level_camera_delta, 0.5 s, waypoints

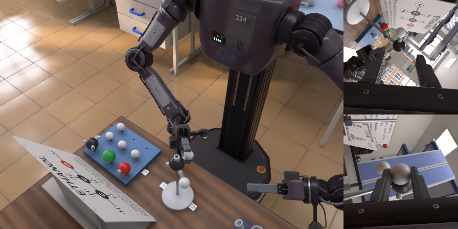R 28 755 548, 14 -43 -89, 2 -90 43, 30. L 197 702 400, -93 28 23, -36 -81 -46, 47. Base. Camera 1653, -2 72 69, 100 3 0

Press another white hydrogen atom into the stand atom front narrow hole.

R500501499500500500518 L501500501500500500500 B500500500
